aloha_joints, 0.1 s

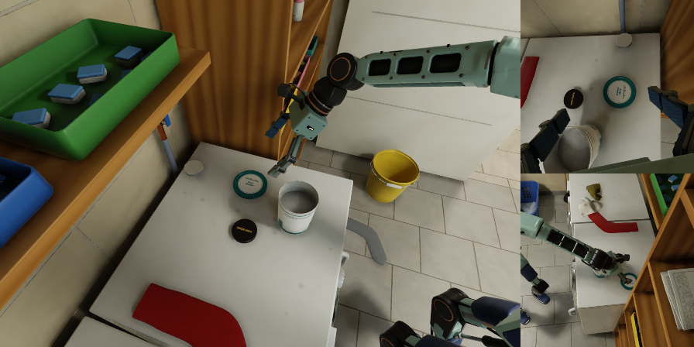R joints -23 48 0 66 33 46 120, 657 391 166, 19 52 -83, 91 -42 -5, 138. Torso joints 375. Camera 218 646 712, 56 -29 -78, -45 -89 1
[-0.403, 0.841, 0.007, 1.158, 0.576, 0.801, 2.090, 1.00, 0.375]

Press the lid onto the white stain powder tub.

[-0.477, 0.975, -0.070, 1.014, 0.528, 0.796, 2.218, 1.00, 0.375]
